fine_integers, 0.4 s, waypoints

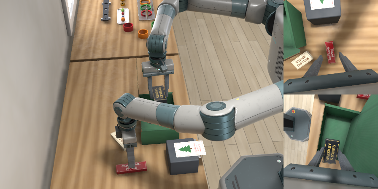R 600 -65 119, -1 -1 -100, 100 7 -1, 56. L 735 246 71, 0 0 -100, -8 100 0, 70. Base. Camera 691 1302 1227, -1 -78 -63, -100 5 -5
59964,-6492,11911,-21379,-22993,162,5568,73502,24588,7066,-1302,31372,6,7034,0,0,0

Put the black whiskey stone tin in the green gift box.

59419,112,11874,-22144,-22278,107,4967,73509,24656,7035,-1304,31373,14,7034,-16,18,-2
